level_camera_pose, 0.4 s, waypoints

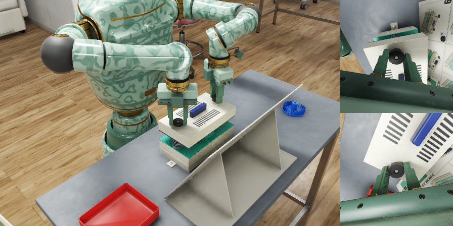R 9 576 768, 0 100 1, 100 0 -4, 31. L 139 576 896, 0 100 0, 35 0 -94, 30. Base. Camera 1536, -2 58 81, 100 3 0
R502644442500600501600500496031 L535644474500600500535500406030 B500500500

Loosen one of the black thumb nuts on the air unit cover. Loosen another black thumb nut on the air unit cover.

R502644441500600500569500573021 L535644474500600499594500465020
